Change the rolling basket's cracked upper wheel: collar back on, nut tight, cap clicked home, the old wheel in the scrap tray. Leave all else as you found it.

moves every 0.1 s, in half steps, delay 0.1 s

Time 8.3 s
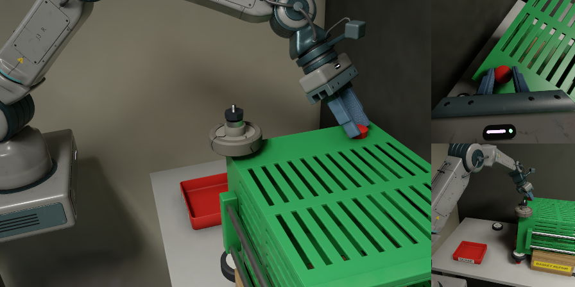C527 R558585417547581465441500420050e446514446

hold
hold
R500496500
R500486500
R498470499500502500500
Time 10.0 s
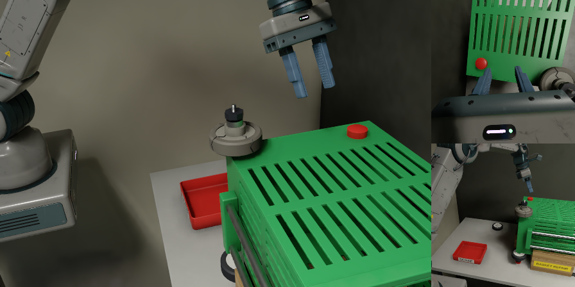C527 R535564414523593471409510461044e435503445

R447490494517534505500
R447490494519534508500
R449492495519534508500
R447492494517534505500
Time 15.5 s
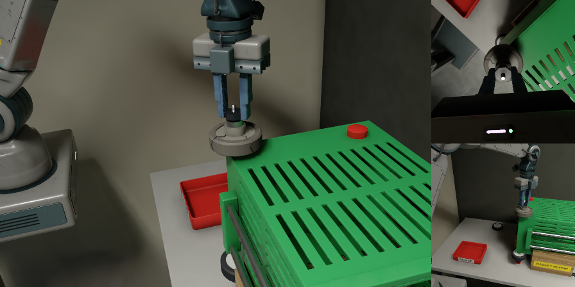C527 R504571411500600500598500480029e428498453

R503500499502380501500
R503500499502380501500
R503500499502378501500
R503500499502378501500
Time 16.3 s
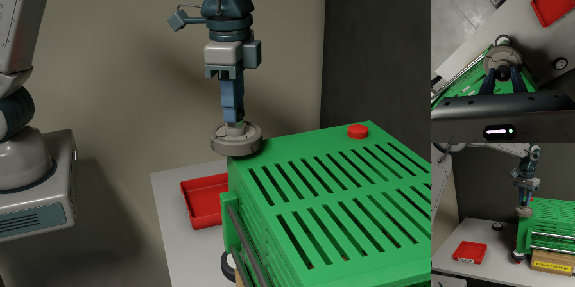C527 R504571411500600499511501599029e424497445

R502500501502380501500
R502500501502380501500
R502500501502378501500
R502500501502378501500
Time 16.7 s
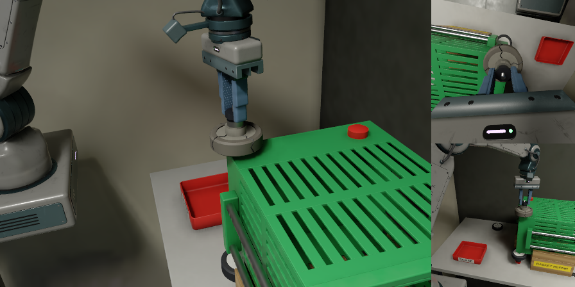C527 R504571410501600499434501575029e423496442

R502500501501378502500
R501500502501378502500
R501500502501378502500
R501500502501380502500
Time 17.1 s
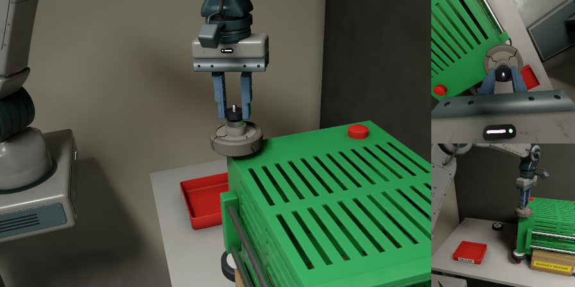C527 R504571410501600499400501501029e421496438

R499500502501380502500
R499500502501378502500
R499500502501384502500
R499500502501418502500
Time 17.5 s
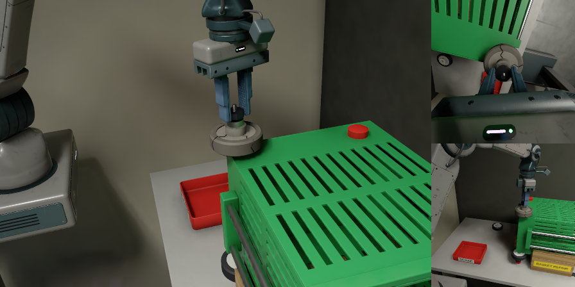C527 R504571410501600500431501428029e420497435

R498500501499456502511
hold
R499500502499498502500
R500500500501508503500
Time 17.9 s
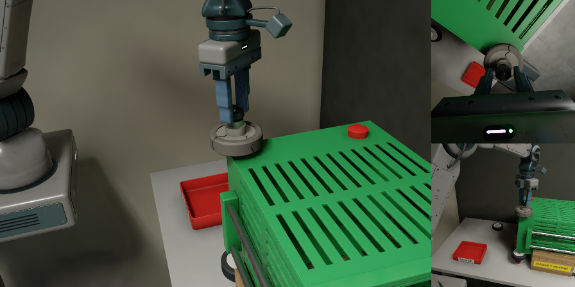C527 R504571411501600500446500416040e420497434

R501500498502520501500
R499500497500556500500
R499500497498594499500
R500500500498616499500
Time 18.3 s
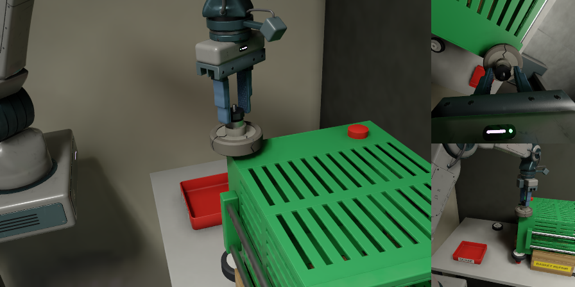C527 R504571410500600500420500440040e421497435

R500500500500620500500
R500498500500622500500
R500498500500622500500
R501500503500622500500
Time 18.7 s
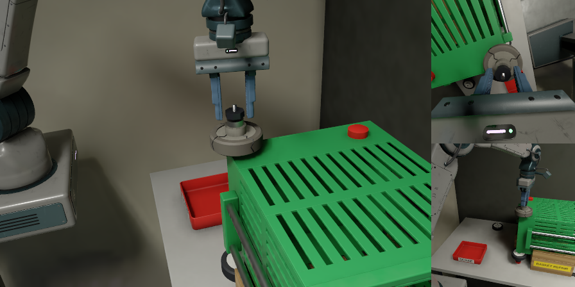C527 R504571410500600500402500519040e422497439

R499500502500622500500
R499500502499622502500
R500500500499620502500
R500500500500620500500
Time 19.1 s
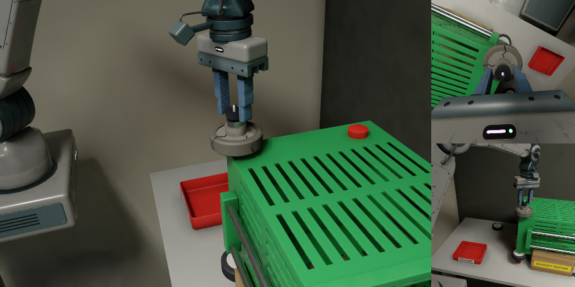C527 R504571411500600500448500585040e424497442

R501500498498622499500
R500500500498622499500
R499500502499622502500
R500500500500622500500
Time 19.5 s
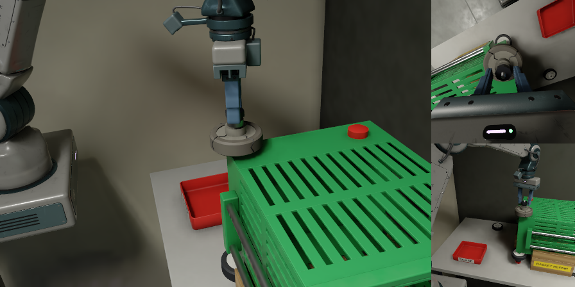C527 R504571411500600500528500596040e425497446

R500500500500622500500
R500500500500622500500
R500500500500620500500
R500500500498620499500
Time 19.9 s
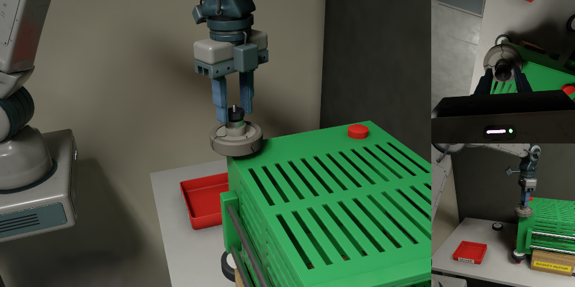C527 R504571411500600500590500543040e427498449

R500500500498622499500
R500500500500622500500
R500500500500622500500
R500500500500622500500e515508528
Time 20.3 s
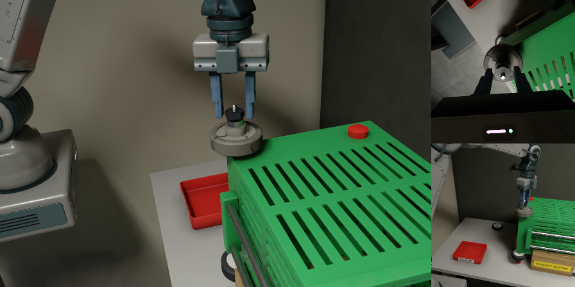C527 R504571410500600500593500462040e428499453

R499498502500622500500
R499500502500620500500
R500500500500614500500
R501500498500576500500
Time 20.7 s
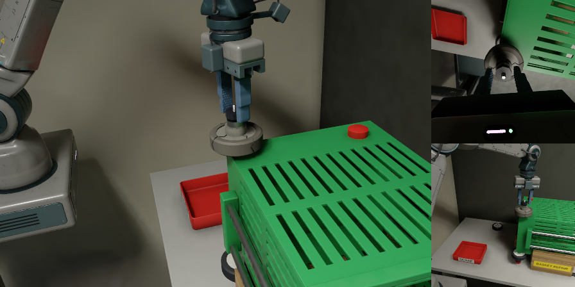C527 R504571411500600500535500406040e431500458

hold
R500500500
R500500500500500500460
hold
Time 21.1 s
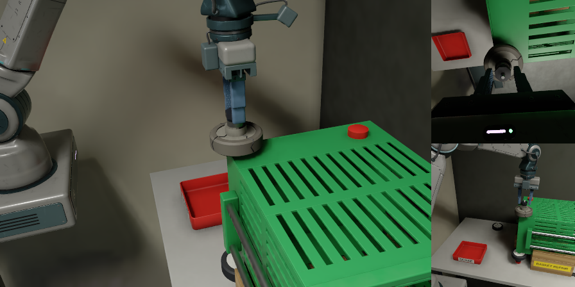C527 R504571411500600500522500402038e432501459

R500500500
hold
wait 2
R500500500500452500500
R500500500500406500500
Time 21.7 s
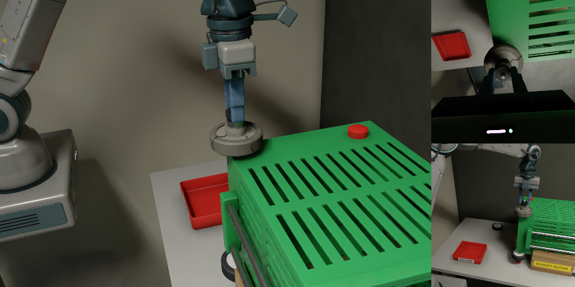C527 R504571411500600500531500405029e431500459

R500500500500380500500
R500500500500380500500
R500500500500378500500
R500500500500378500500
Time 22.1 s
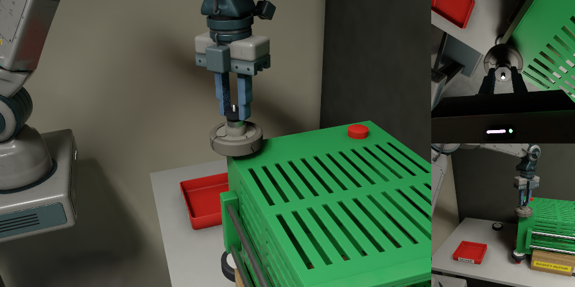C527 R504571411500600500591500458029e429499454

R500500500500378500500
R500500500502378501500
R500500500502378501500
R500500500502378501500
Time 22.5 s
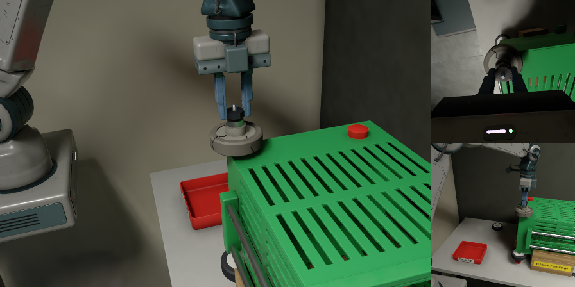C527 R504571411500600500592500540029e427498450

R500500500500380500500
R500500500500380500500
R500500500500378500500
R500500500502378501500
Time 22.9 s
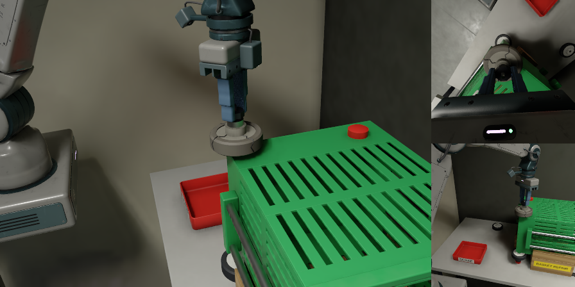C527 R504571411500600500533500595029e425497446

R500500500502378501500
R500500500502378501500
R500500500502378501500
R500500500502378501500
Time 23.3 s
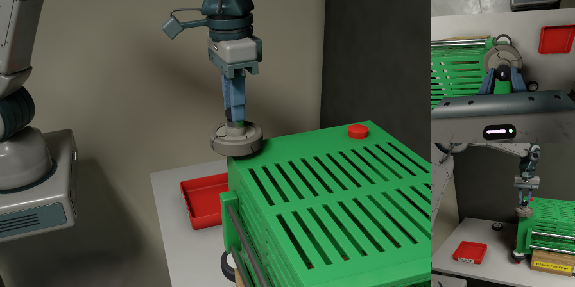C527 R504571411501600499452501587029e423496443

R500500500502378501500
R500500500501378503500
R500500500501378503500
R500500500501378503500
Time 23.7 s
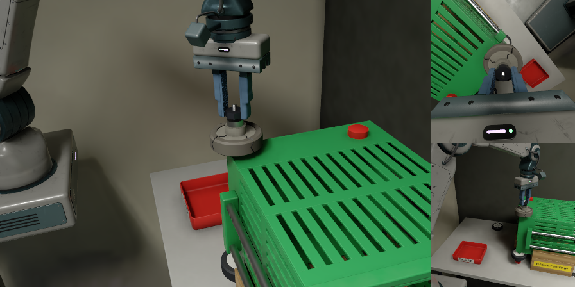C527 R504571411501600500403501523029e422496439

R500500500501378503500
R500500500499380502500
R500500500500380500500
R500500500500384500500
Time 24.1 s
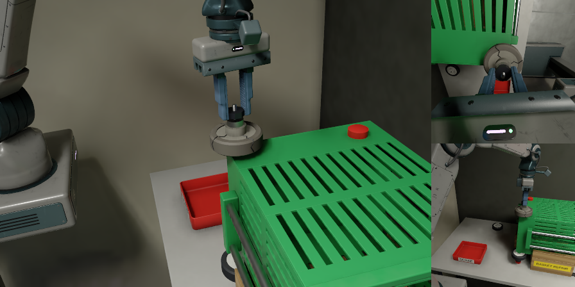C527 R504571411501600500418501443029e421497435

R500500500500416500500
R500500500500456500511
hold
hold
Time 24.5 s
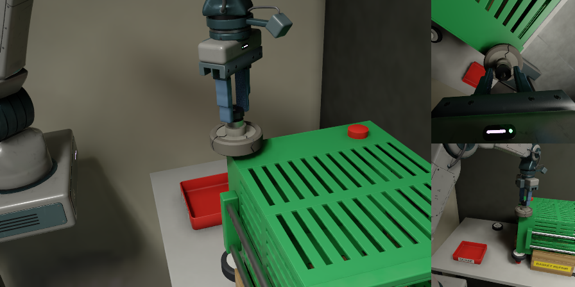C527 R504571411500600500446500416040e420497434

R500500500500506500500
R500500500500520500500
R500500500500556500500
R500500500500594500500
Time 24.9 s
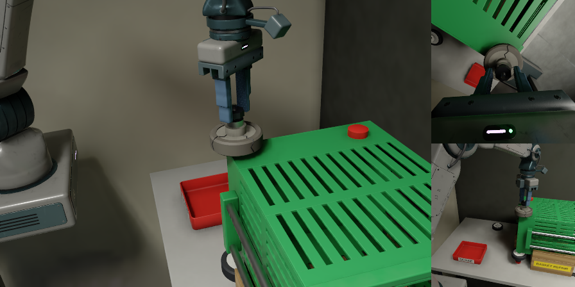C527 R504571410500600500433500426040e421497435

R499500502500616500500
R499500502499622502500
R500500500500622500500
R500500500498622499500
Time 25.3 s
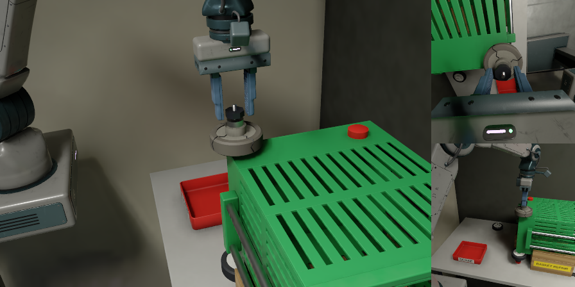C527 R504571411500600500400500498040e422497438

R500498500498620499500
R500498500499620502500
R500500500500622500500
R500502500500622500500
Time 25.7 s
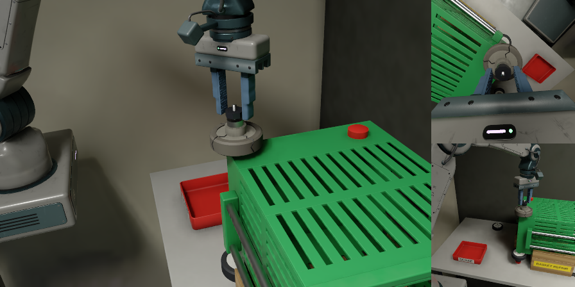C527 R504571411500600500431500573040e423497441

R500500500500622500500
R500500500500622500500
R500500500500622500500
R499500502500620500500
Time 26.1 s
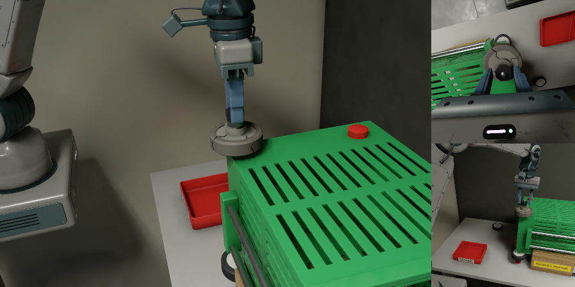C527 R504571411500600500508500600040e424497445

R500500500500620500500
R501500498499622502500
R500500500499622502500
R500498500498622499500
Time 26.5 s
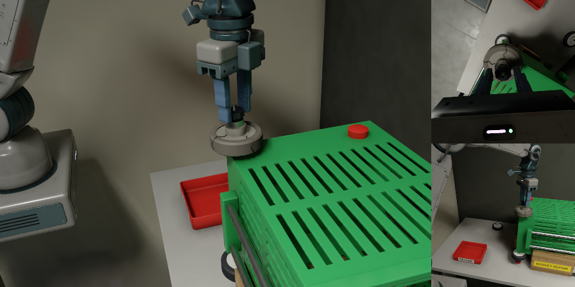C527 R504571411500600500579500561040e426498448

R499500502498622499500
R500500500500622500500
R500500500500622500500
R500500500500620500500
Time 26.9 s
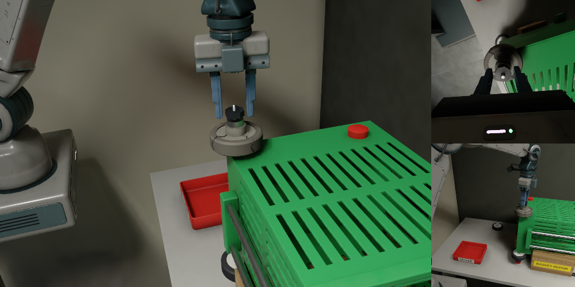C527 R504571411500600500598500482040e428498452

R497500501500620500500
R500500500500622500500
R500500500500622500500e516512530
R500500500497614501500
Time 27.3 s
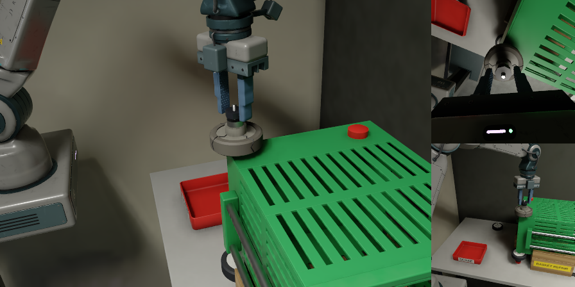C527 R504571411500600501553500415040e430500457

R500500500497574501500
R500498500500532500500
hold
R500500500500500500460
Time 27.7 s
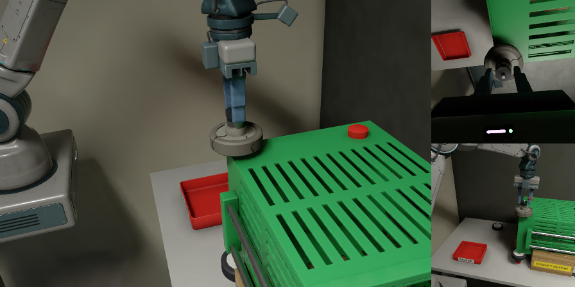C527 R504571411500600500521500402040e432501459

hold
hold
hold
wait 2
R500500500500454500500
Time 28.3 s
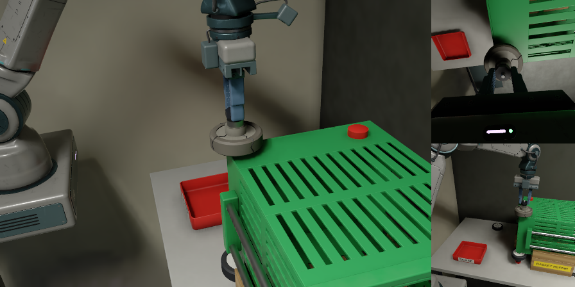C527 R504571411500600500522500402029e432501459

R500500500500408500500
R500500500502380501500
R500500500502378501500
R500500500502378501500
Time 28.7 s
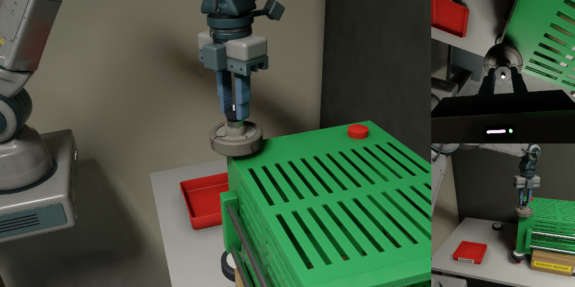C527 R504571411500600500580500440029e429499455

R500500500502378501500
R500500500502378501500
R500500500502378501500
R500500500502378501500
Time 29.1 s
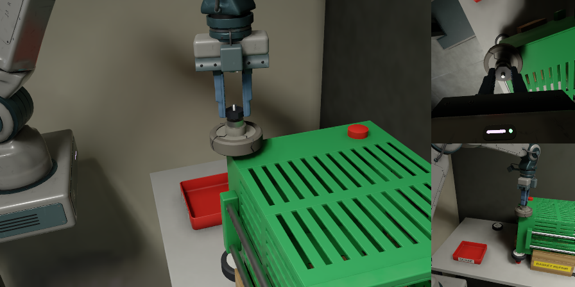C527 R504571411500600500598500520029e427498451

R500500500502378501500
R500500500502380501500
R500500500502380501500
R500502500502378501500
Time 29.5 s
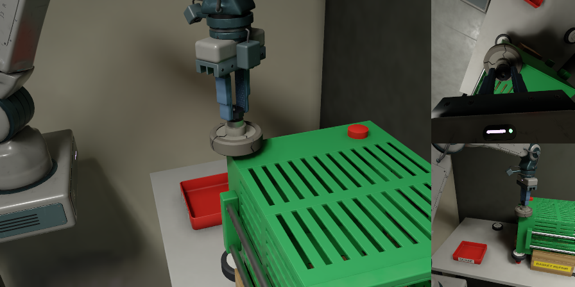C527 R504570411500600500552500586029e425497447

R500502500502378501500
R500502500502378501500
R500502500502378501500
R500502500502378501500
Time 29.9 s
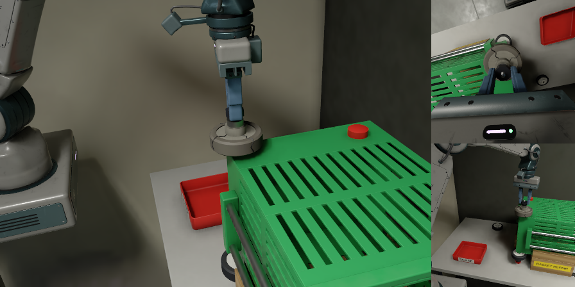C527 R504570411500600499471501596029e424497444

R500502500502378501500
R500502500501378503500
R500502500501378503500
R500502500502378501500
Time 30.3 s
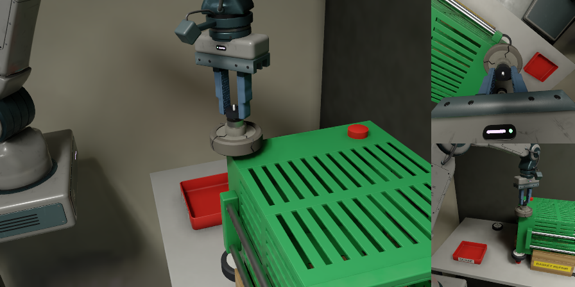C527 R504570411501600500409501542029e422497440

R500502500501378503500
R500502500499380502500
R500502500500380500500
R500502500502378501500
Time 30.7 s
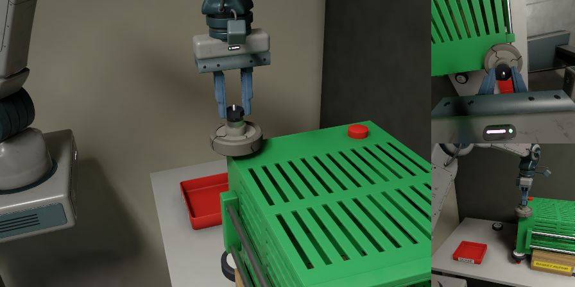C527 R504570411501600500408501462029e421497437

R500502500499384502500
R500502500500418500500
R500502500500456500511
hold
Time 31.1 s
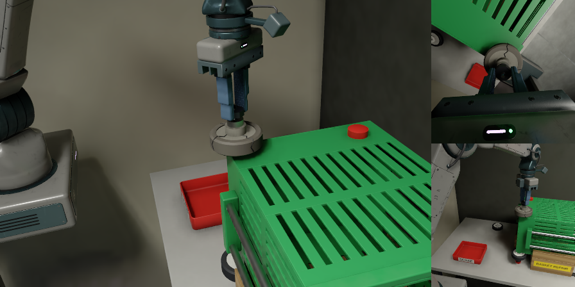C527 R504570411501600500444500417031e420497434

hold
R501500498500508500500
R501498498500520500500
R500498500500556500500
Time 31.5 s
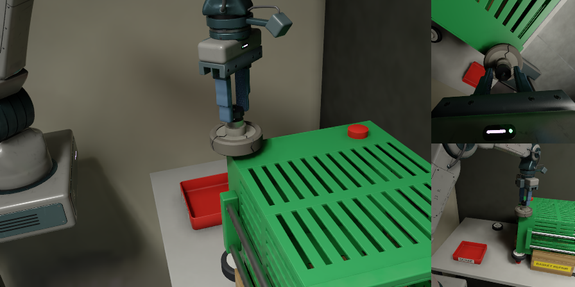C527 R504571411500600500441500419040e421497434

R499500502500592500500
R499500502500616500500
R500500500500622500500
R500498500500622500500
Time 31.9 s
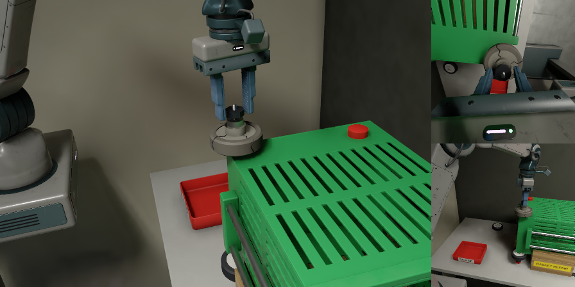C527 R504571411500600500403500477040e421497437

R500500500497622501500
R500500500497622501500
R500500500500622500500
R500500500500620500500
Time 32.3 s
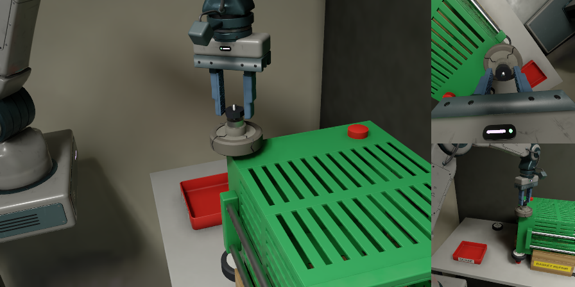C527 R504571411500600500418500557040e423497441

R500500500500620500500
R502500501500622500500
R500500500498622499500
R498500499498622499500
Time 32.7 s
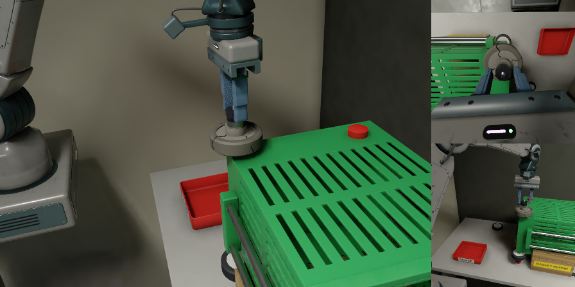C527 R504570411500600500487500599040e424497444

R500500500500622500500
R500500500500622500500
R500500500500620500500
R499500502500620500500
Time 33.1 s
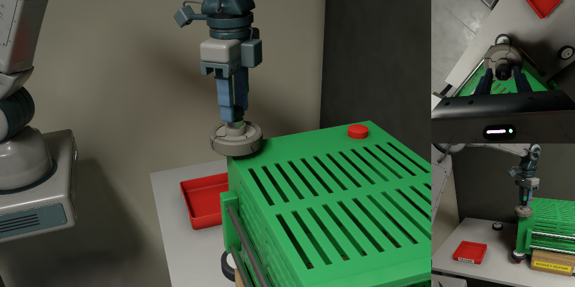C527 R504571411500600500565500576040e425497448

R500500500500622500500
R500500500500622500500
R500500500500622500500
R500498500500622500500
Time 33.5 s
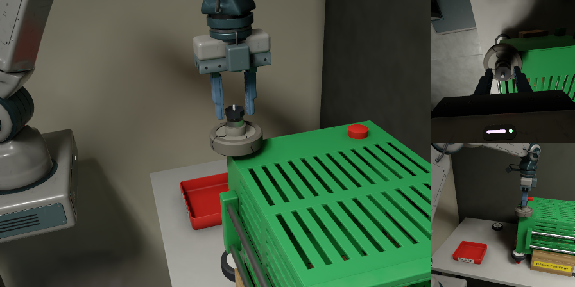C527 R504571411500600500600500503040e427498451

R500500500500622500500
R500500500499620502500
R500500500499620502500
R500500500500622500500
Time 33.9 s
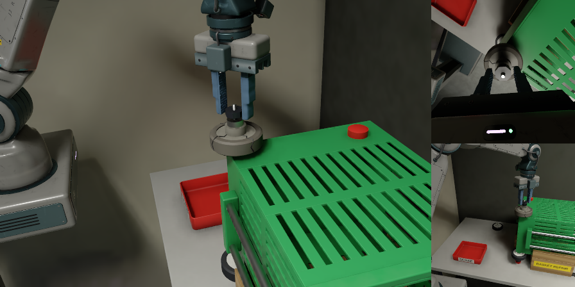C527 R504570411500600500569501428040e430500455

R500500500498614499500
R500500500498576499500
R500500500500532500500
hold
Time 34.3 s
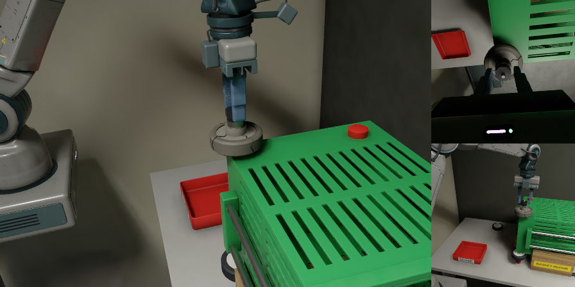C527 R504570411500600500522500402040e431501458

R498500499500500500460
hold
hold
hold
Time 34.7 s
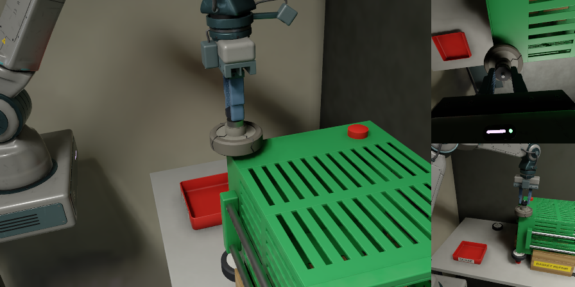C527 R504571411500600500521500402029e431500458

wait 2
R500500500500452500500
R500500500500406500500
R500500500500380500500
R500500500502380501500
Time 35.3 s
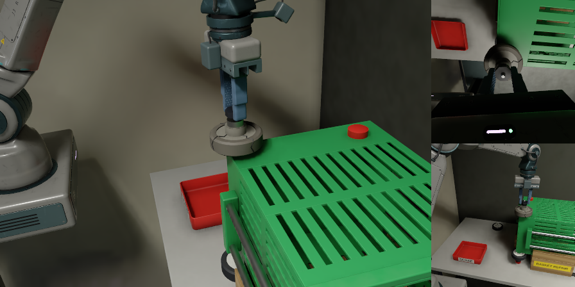C527 R504571411500600500558500419029e429499456

R500500500502378501500
R500500500502378501500
R500500500502378501500
R500500500502378501500
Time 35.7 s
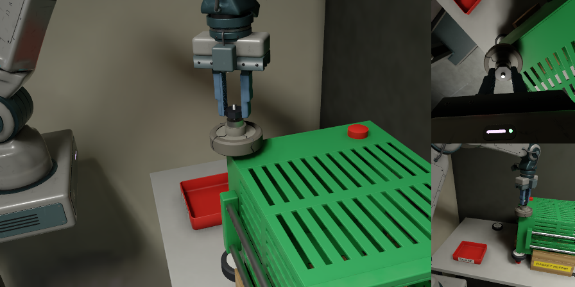C527 R504570411500600500599500488029e427498451

R500500500502378501500
R500500500500378500500
R500500500500380500500
R500500500502380501500
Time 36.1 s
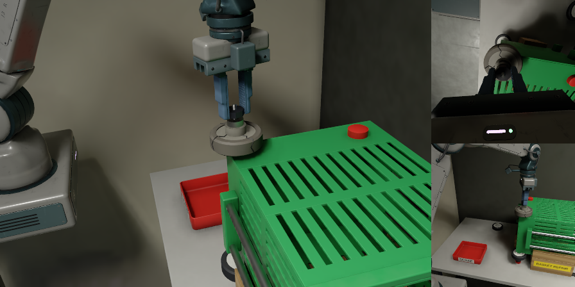C527 R504570411500600500575500566029e425497447

R500500500502378501500
R500500500502378501500
R500500500502378501500
R500500500502378501500
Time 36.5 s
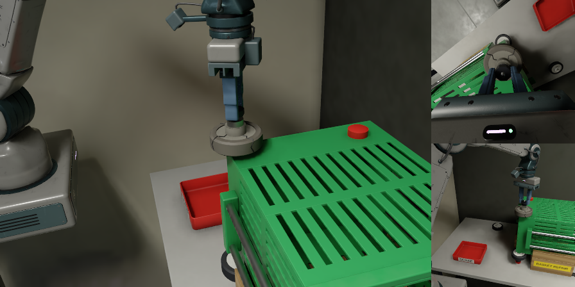C527 R504570411500600500502500600029e424497444

R500500500502378501500
R500500500502378501500
R500500500502378501500
R500500500501378503500
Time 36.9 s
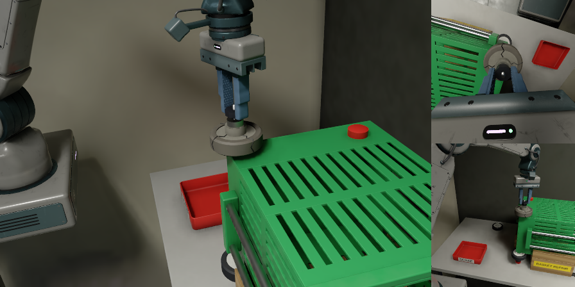C527 R504570411501600500427501568029e422497440

R500500500501378503500
R500500500501378503500
R500500500499378502500
R500500500500378500500
